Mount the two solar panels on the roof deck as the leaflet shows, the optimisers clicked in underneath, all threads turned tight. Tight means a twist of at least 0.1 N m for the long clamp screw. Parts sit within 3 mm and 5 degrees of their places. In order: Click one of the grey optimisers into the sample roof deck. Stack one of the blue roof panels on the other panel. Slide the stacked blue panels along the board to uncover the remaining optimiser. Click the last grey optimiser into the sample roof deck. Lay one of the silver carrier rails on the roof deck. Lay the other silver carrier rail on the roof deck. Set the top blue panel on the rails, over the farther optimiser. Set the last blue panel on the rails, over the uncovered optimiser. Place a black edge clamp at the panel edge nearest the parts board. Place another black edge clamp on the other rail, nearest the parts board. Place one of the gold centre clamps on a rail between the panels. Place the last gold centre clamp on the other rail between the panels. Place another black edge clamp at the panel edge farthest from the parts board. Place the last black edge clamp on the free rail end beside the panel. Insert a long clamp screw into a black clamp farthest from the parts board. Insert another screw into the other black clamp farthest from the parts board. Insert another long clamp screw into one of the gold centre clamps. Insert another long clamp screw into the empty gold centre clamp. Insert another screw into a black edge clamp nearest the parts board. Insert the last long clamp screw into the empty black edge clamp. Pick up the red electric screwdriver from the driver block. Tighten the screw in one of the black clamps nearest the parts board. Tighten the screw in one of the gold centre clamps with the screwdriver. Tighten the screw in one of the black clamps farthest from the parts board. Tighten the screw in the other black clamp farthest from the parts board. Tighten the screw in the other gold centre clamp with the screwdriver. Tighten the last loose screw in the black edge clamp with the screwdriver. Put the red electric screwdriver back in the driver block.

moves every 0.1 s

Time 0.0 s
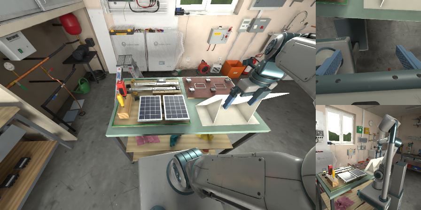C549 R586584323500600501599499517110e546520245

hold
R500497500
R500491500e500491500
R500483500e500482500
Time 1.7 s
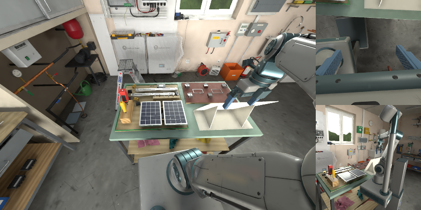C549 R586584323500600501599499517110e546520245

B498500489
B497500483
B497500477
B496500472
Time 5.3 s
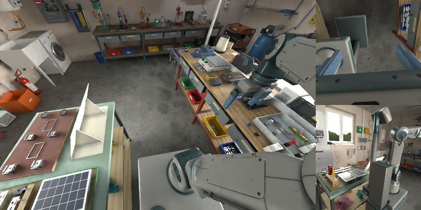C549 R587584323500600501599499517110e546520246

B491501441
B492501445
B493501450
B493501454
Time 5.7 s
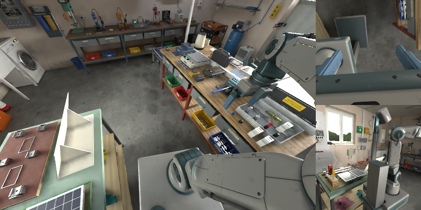C549 R587584323500600501599499517110e546520245

B493501459
R499500500 B494501464
B496501470
B497501474
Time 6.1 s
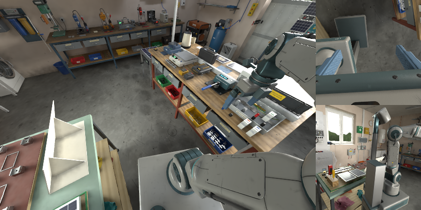C549 R586584323500600501599499517110e546520245

R500500501 B497501479
B498501484
R500500500 B499501491
hold
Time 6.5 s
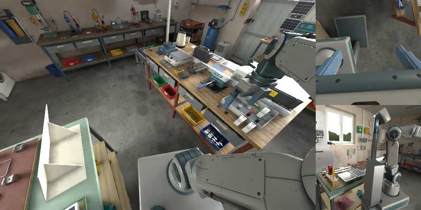C549 R586584323500600501599499517110e546520245

hold
hold
B500500500
B502500501
B505500503
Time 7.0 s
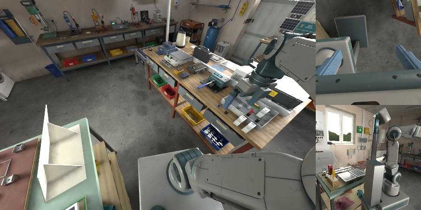C549 R586584323500600501599499517110e546520245

B508500505
B511500505
B515500506
B519500508
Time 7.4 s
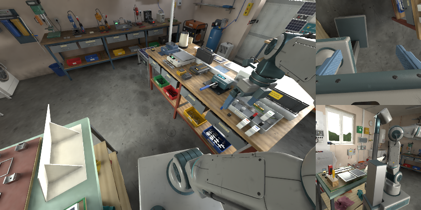C549 R586584323500600501599499517110e546520245

B522500510
B525500511
B529500512
B532500514
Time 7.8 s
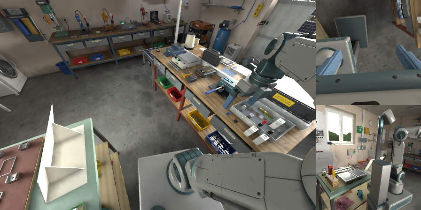C549 R586584323500600501599499517110e546520247

B535500516
B538500519
B541500521
B544500523
